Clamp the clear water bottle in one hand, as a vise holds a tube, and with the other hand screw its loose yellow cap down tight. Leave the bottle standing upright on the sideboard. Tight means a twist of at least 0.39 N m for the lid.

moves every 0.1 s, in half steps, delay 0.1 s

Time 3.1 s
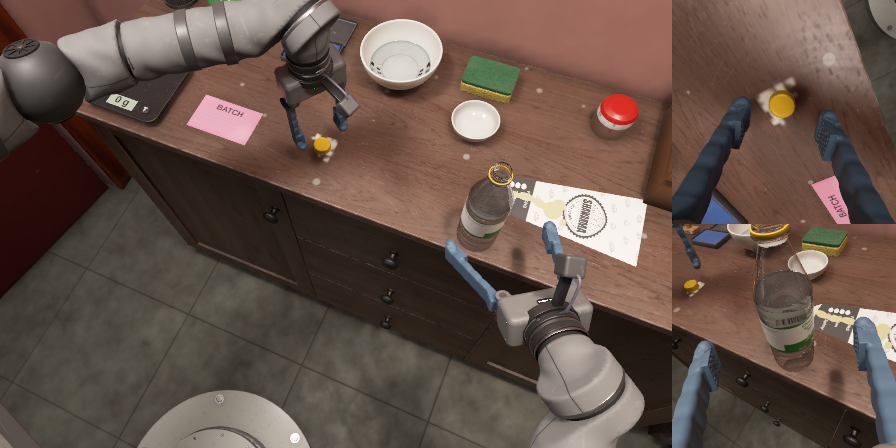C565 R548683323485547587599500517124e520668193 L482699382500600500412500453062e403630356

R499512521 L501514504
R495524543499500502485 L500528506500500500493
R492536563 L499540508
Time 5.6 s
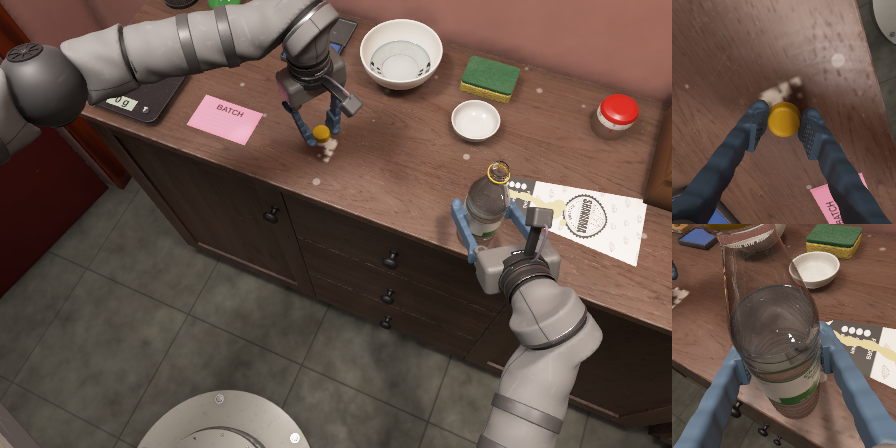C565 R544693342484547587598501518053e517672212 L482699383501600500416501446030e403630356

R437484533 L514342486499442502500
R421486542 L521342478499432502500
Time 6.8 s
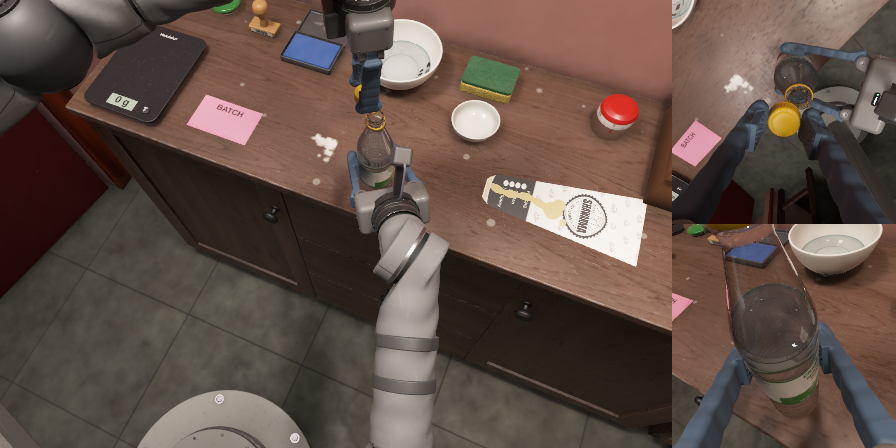C565 R504693364484547587598501518051e503681228 L503651362500600500520500402030e423600342

R497500501
hold
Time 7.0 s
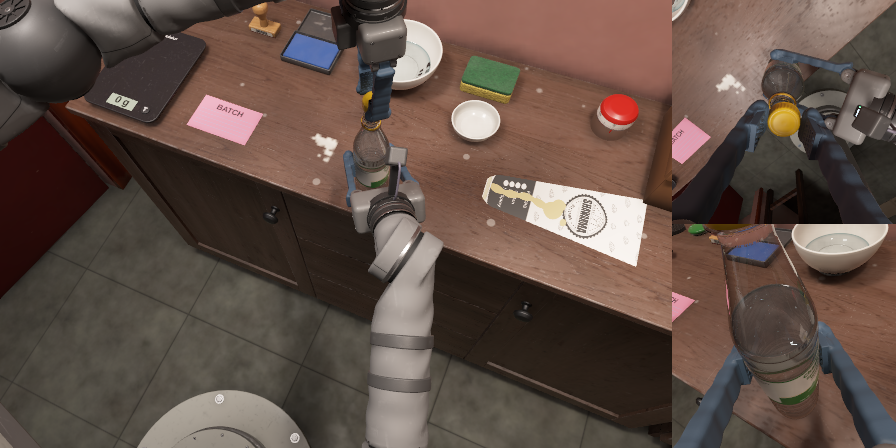C565 R503693365484547587598501518051e502681228 L505652360500600500524501403030e425601340

L500500500
hold
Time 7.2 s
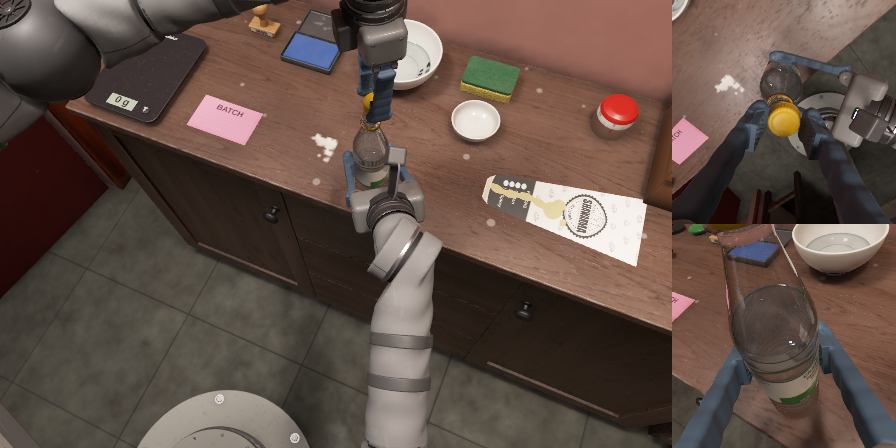C565 R503693365484547587598501518051e502681228 L505652360500600501525501403030e425601340

L500502500
L495512502
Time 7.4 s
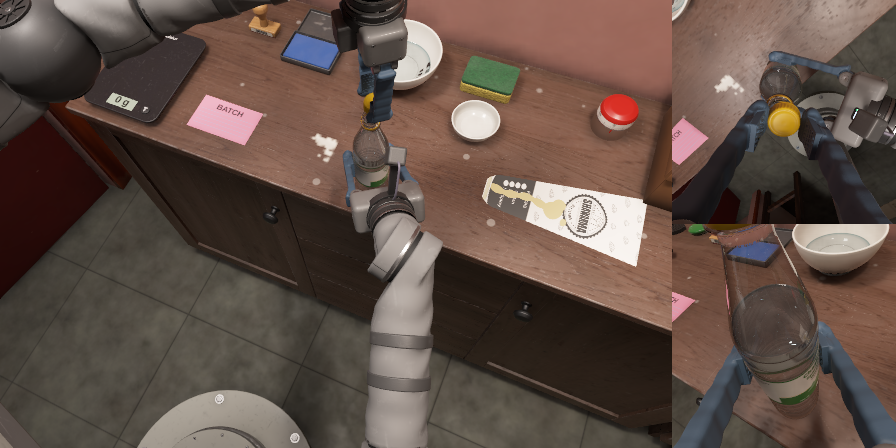C565 R503693365484547587598501518051e502681228 L505652360500600501525500403030e425601340

L490524505
L490532505
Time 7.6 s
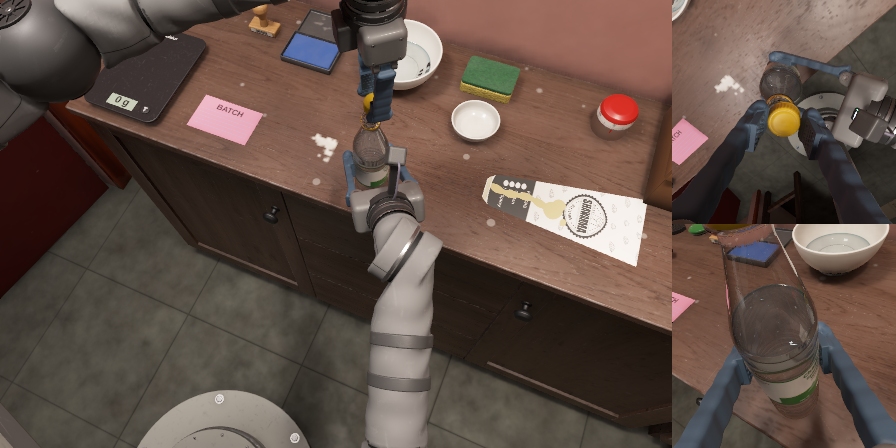C565 R503693365484547587598501518051e502681228 L505653360500600501525501403030e424602341

L492534504
L496532501
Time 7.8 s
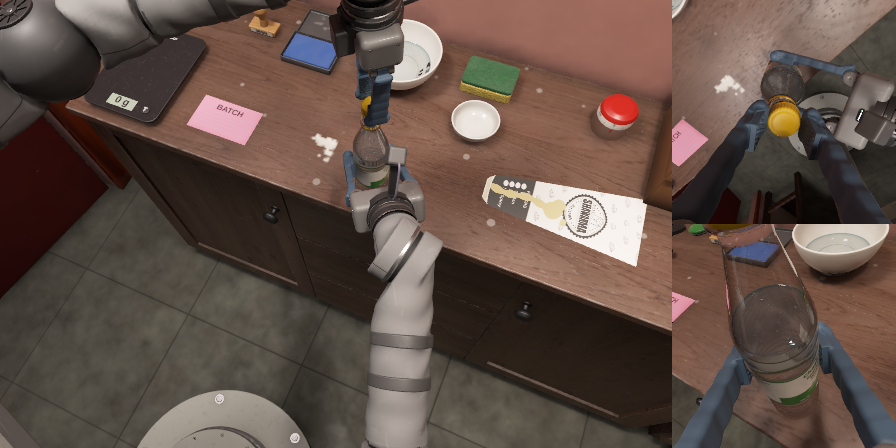C565 R503693365484547587598501518051e502681228 L504656361500600501525500403030e423604343

L498528499
hold
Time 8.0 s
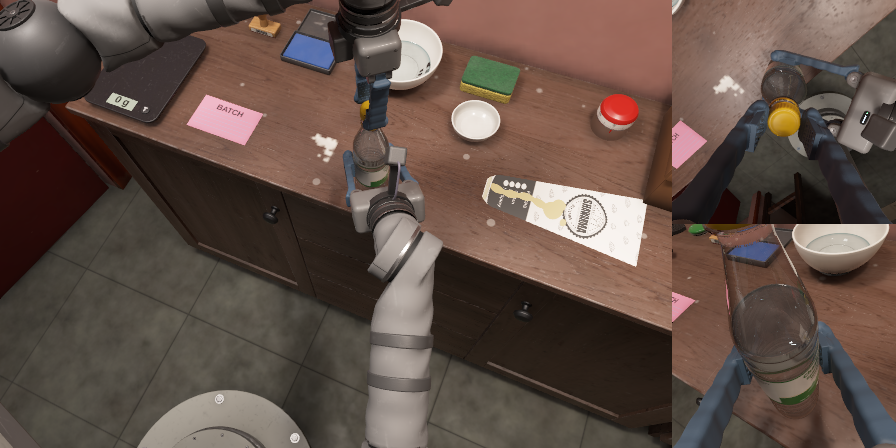C565 R503693365484547587598501518051e502681228 L504658361500600501525500403030e422605343

hold
L500504500
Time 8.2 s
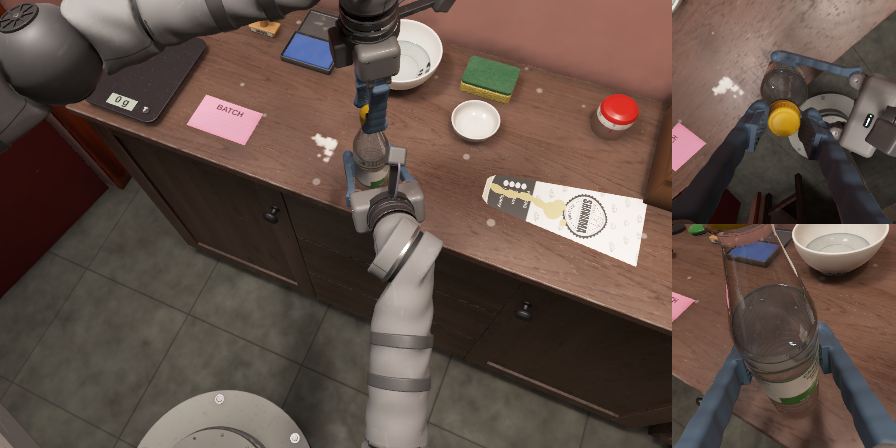C565 R503694365484547587598501518051e502681228 L504659361500600501525501403030e422606343

L500504500
hold
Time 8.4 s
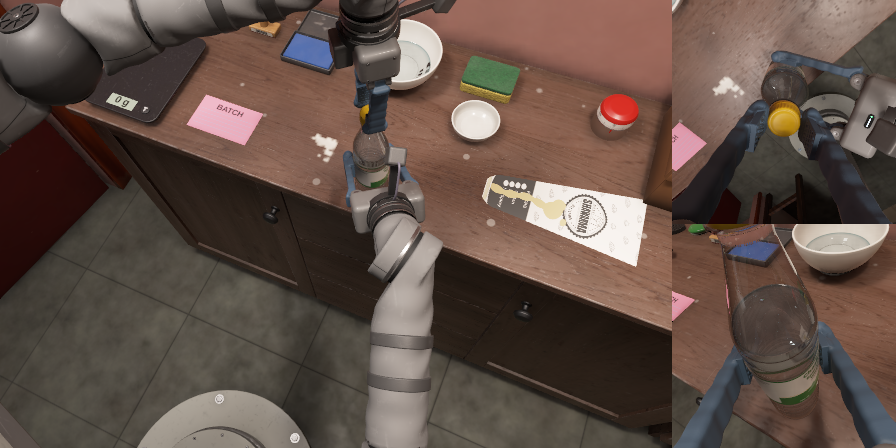C565 R503694365484547587598501518051e502681228 L504659361500600501525501403030e422606343

hold
L500504500498526499500
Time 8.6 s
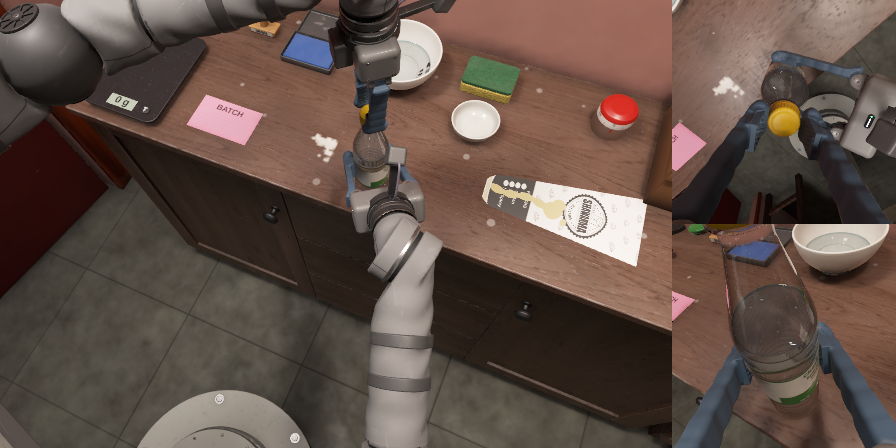C565 R503694365484547587598501518051e502681228 L504659361500600501525501403030e422606343

L500504500498558499500
L500504500498596499500
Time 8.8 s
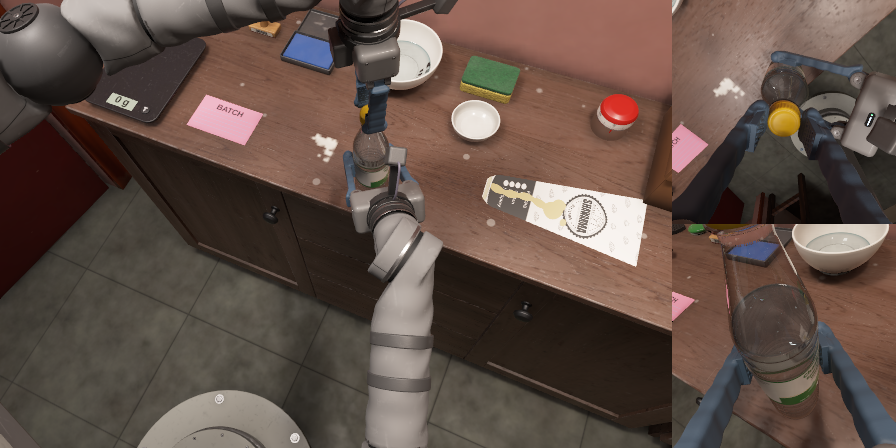C565 R503694365484547587598501518051e502681228 L504659361500600501519501402030e422606343

L500504500498622499500
L498504499498638499500
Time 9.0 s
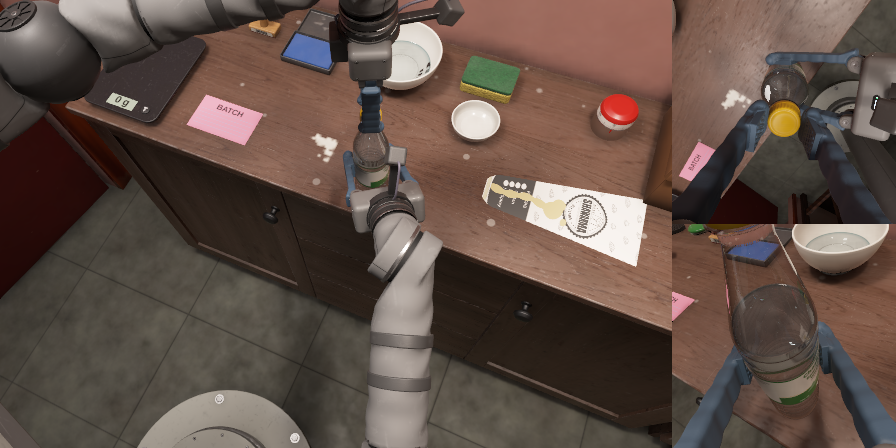C565 R503694365484547587598501518051e502681228 L504660361501600501493501400030e422605343

L498504499498644499500
L498504499499648502500
